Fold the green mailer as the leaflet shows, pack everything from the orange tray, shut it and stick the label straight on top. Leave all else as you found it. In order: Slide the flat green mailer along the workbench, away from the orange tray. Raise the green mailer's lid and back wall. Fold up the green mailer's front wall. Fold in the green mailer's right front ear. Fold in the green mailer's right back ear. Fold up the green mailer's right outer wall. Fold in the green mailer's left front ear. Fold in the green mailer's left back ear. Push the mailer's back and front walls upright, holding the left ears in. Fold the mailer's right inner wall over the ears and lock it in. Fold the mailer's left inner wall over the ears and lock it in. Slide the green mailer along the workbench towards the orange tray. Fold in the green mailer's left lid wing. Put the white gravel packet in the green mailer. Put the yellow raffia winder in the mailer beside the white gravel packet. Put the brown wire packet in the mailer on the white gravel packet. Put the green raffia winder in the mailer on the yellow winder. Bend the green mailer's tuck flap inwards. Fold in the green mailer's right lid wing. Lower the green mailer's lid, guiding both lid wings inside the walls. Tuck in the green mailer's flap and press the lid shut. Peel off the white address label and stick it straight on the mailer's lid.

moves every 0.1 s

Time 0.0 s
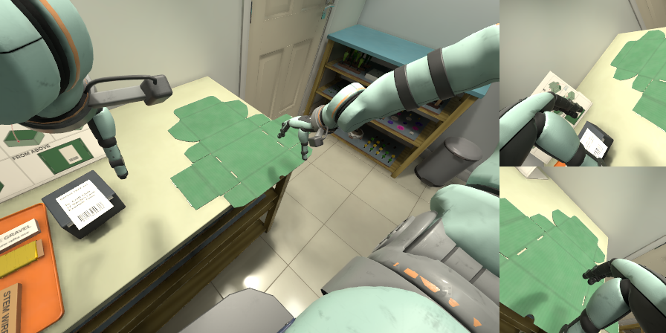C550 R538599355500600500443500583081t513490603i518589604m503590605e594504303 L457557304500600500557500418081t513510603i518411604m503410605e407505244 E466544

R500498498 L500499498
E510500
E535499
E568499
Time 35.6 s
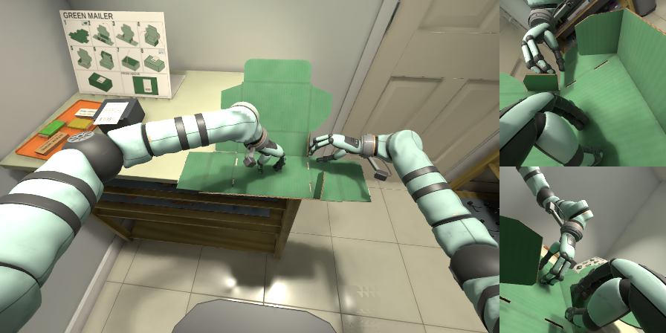C551 R549615350435576509430436533021t513523604i518556606m504556606e598598270 L513623344488599495406487467035t513485604i517436606m504437605e430570310 E507543

R522496499m499499500 Li501502500
hold
hold
hold
hold
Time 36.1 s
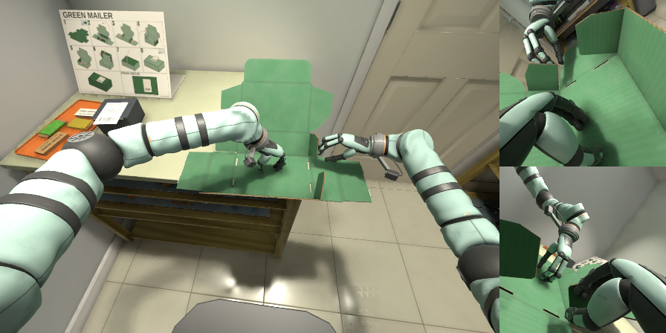C552 R553615350435576509430436533020t513523604i518556606m503555606e601597269 L513624344488599495406487467035t513485604i518436605m503437605e430570310 E507543

R499499500
Li500502501
R498499500
Li500503501
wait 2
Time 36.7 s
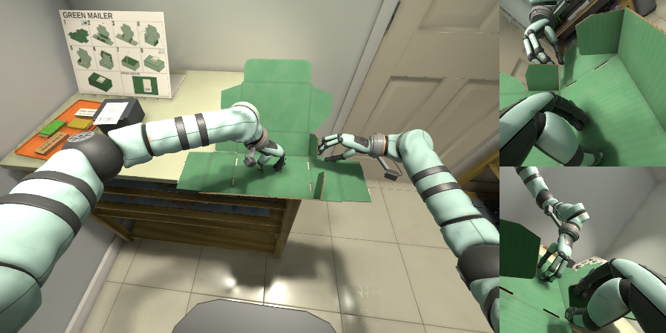C552 R553615350435576509430436533020t513523604i518556606m503555606e601597269 L513623344488599495406487467035t513485604i518437606m503437605e430570310 E507543

R507500476502504502500e517511470
R516502451505508504500 L496510498
R519502442507509506500 Li499502500
R519503443507508506500
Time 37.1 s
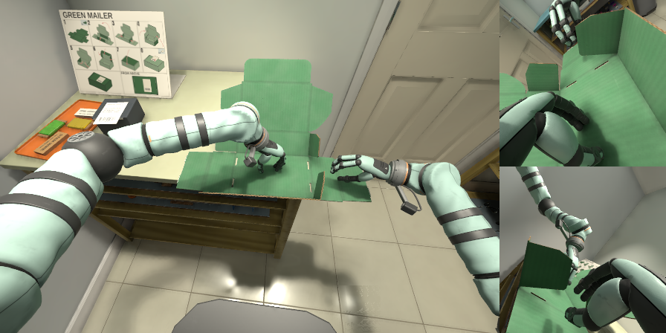C552 R560616331433570523438430535020t513523604i518556606m503555606e609604247 L513623344488599495406487467035t513485604i517437606m503437605e430570310 E507543

R518504445507508506500
R516507447507508506500 L495510499
R509522459507508506500 Li501502500
R501540474507508506500 L495510499
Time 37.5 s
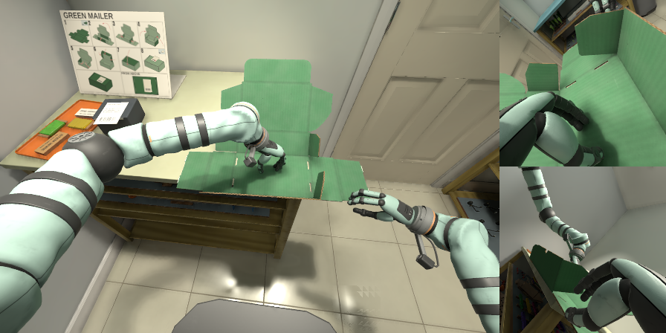C551 R566621313431562537448422535020t513523604i518556606m503555606e607612219 L513623344488599495406487467035t513485604i517437605m503437605e430570311 E507543

R494552488507509505500 Li501502500
R489554499506509505500
R485543516505507504500 Lm501499500
R481530532504505502500
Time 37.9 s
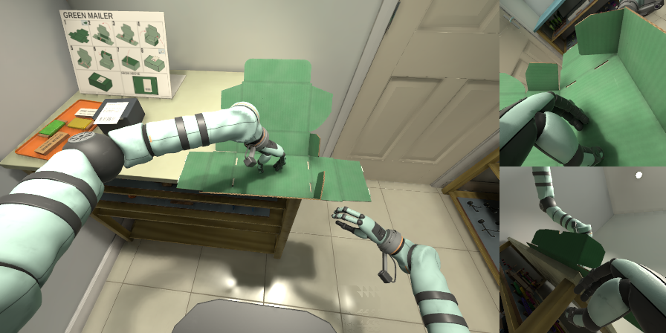C552 R561644315432551553460414532020t513523604i518556606m503555606e589622217 L513624345488599495406487467035t513485604i518437605m503437605e430570311 E507543

R480515544502503501500
R483500548500501500500
R499482531499498498500e511492529
R516467511498495498500e528488511
